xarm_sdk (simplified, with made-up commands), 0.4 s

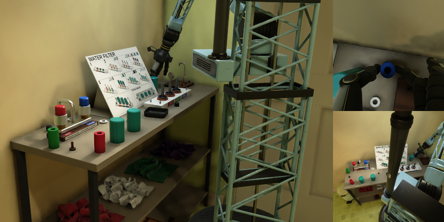R 773 265 926, 23 28 -93, 82 -57 3, 33, tips 0 -32 176, 30 106 171, 0 25 178, -30 108 169. Camera -1373 762 1400, 92 -25 -30, -25 -97 3
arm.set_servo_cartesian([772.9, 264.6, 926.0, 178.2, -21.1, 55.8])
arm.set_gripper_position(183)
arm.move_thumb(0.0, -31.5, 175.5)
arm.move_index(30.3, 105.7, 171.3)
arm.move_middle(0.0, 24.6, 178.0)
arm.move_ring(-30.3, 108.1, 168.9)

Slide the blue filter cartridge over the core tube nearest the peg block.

arm.set_servo_cartesian([731.1, 233.8, 995.7, 178.4, -21.0, 72.2])
arm.set_gripper_position(101)
arm.move_thumb(0.0, -19.6, 172.1)
arm.move_middle(0.0, 6.7, 172.0)
arm.move_ring(-30.3, 95.5, 175.9)
